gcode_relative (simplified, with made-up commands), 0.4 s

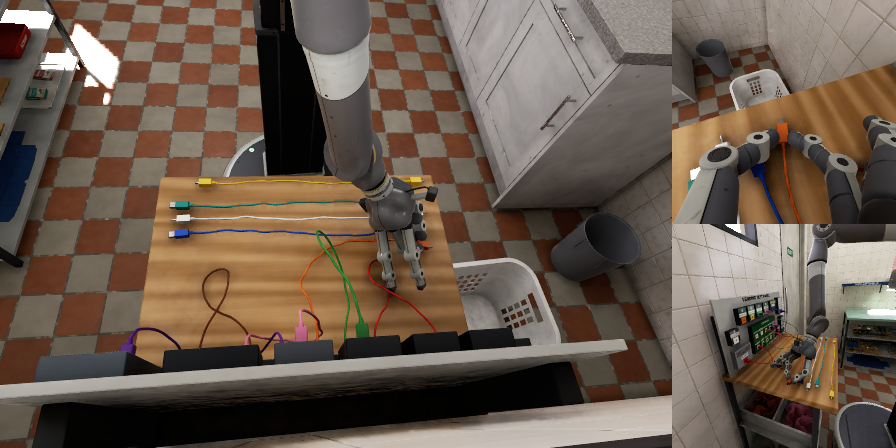R 540 199 825, 33 59 -74, 88 -47 2, 9, tips 0 -18 176, 30 108 169, 0 14 178, -30 120 161. Camera 862 -120 1565, -45 17 -88, 16 98 11

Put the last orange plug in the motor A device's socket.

G91 G1 X8.2 Y1.1 Z38.6 A0.0 B0.1 C-7.3 S0.0
M100 (thumb) 0.0 -4.1 2.1
M100 (index) 0.0 -8.5 4.4
M100 (middle) 0.0 5.8 3.9
M100 (ring) 0.0 -5.8 3.4
